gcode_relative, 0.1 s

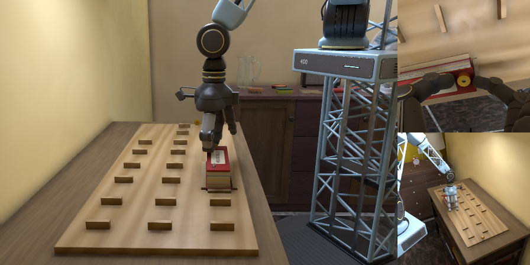R 617 112 71, -1 -1 -100, -66 -75 1, 30, tips 0 -28 158, 30 124 157, 0 26 160, -30 124 158. Base. Camera 1015 879 367, -40 -87 -28, -91 42 0

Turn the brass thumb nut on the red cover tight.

G91 G1 X0.3 Y-0.7 Z0.1 A-0.1 B-0.1 C6.4 S30.6
